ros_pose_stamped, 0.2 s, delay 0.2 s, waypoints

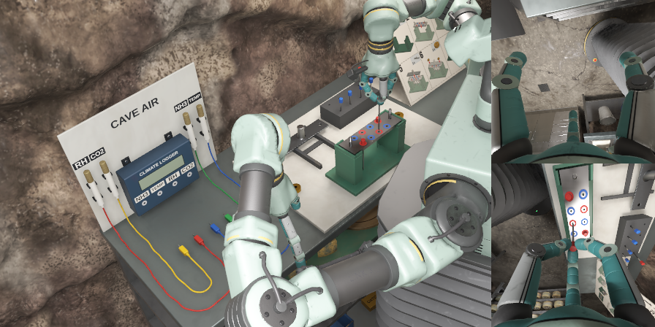R 336 -280 250, 0 -1 -100, 53 -85 0, 6, tips 0 -11 146, 10 6 146, -9 5 146. L 324 300 346, 0 0 -100, 0 -100 0, 142, tips 0 82 147, 71 -41 147, -71 -41 147. Base. Camera -70 863 1159, 45 -59 -67, -86 -50 -14
right_pose: {position: {x: 0.3359, y: -0.2804, z: 0.2504}, orientation: {x: 0.961, y: 0.275, z: -0.003, w: 0.002}}
right_gripper: {position: 0.0062}
right_thumb: {thumb_x: 0.0000, thumb_y: -0.0114, thumb_z: 0.1458}
right_index: {index_x: 0.0096, index_y: 0.0059, index_z: 0.1457}
right_middle: {middle_x: -0.0095, middle_y: 0.0049, middle_z: 0.1463}
left_pose: {position: {x: 0.3239, y: 0.2998, z: 0.3460}, orientation: {x: 1.000, y: 0.000, z: -0.001, w: 0.000}}
left_gripper: {position: 0.1421}
left_thumb: {thumb_x: 0.0000, thumb_y: 0.0820, thumb_z: 0.1466}
left_index: {index_x: 0.0711, index_y: -0.0411, index_z: 0.1465}
left_middle: {middle_x: -0.0711, middle_y: -0.0410, middle_z: 0.1465}
base: {forward: 0.0000, left: 0.0000, turn_left: 0.000}

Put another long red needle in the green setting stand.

right_pose: {position: {x: 0.3353, y: -0.2809, z: 0.2429}, orientation: {x: 0.963, y: 0.268, z: -0.003, w: 0.002}}
right_gripper: {position: 0.0000}
right_thumb: {thumb_x: 0.0000, thumb_y: -0.0002, thumb_z: 0.1400}
right_index: {index_x: -0.0044, index_y: -0.0011, index_z: 0.1367}
right_middle: {middle_x: 0.0049, middle_y: -0.0049, middle_z: 0.1371}
left_pose: {position: {x: 0.3238, y: 0.2993, z: 0.3462}, orientation: {x: 1.000, y: 0.000, z: 0.000, w: 0.000}}
base: {forward: 0.0000, left: -0.0003, turn_left: 0.000}
